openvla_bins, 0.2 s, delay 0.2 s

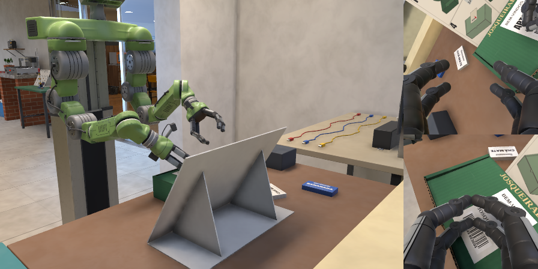R -48 103 1215, 76 53 37, 31 20 -93, 0, tips 18 -5 146, 18 8 146, -18 10 145, -18 -4 145. L 40 -2 1297, 50 72 -48, -76 63 16, 59, tips 19 38 147, 18 -37 147, -18 -38 147, -18 38 147. Base. Camera 484, -1 -97 -23

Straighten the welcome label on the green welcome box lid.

144 131 114 128 128 128 0 128 128 128 128 128 128 128 128 128 128 128 128 130 127 129 127 128 129 121 128 128 128 128 128 128 128 128 128 128 128 128 128 128 128
